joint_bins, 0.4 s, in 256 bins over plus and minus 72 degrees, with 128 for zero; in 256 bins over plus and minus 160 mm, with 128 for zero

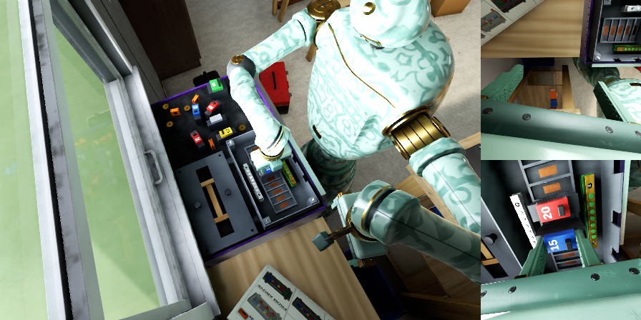R joints 88 -4 -78 88 -143 127 135, 390 91 103, 0 0 -100, -100 0 0, 43. L joints 148 70 -109 110 -123 150 -32, 347 368 303, -2 0 -100, -23 -97 0, 110. Torso joints 369. Base. Camera 548 376 907, -9 -40 -91, -92 38 -8

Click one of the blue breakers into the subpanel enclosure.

127 131 128 132 128 128 128 77 128 128 128 128 128 128 128 255 128 128 128 128
